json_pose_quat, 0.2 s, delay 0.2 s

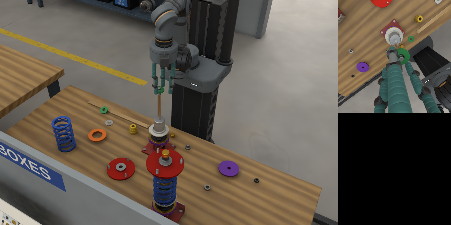R 475 115 358, 1 0 -100, 6 -100 0, 49. Base. Camera 1411 663 1159, -67 -37 -65, -50 87 2
{"arm": {"position": [0.475, 0.115, 0.358], "rotation": [0.000, 1.000, 0.029, 0.003], "gripper": 0.049}, "base": [0.000, 0.000, 0.000]}

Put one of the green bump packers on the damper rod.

{"arm": {"position": [0.475, 0.115, 0.321], "rotation": [0.000, 1.000, 0.029, 0.004], "gripper": 0.047}}
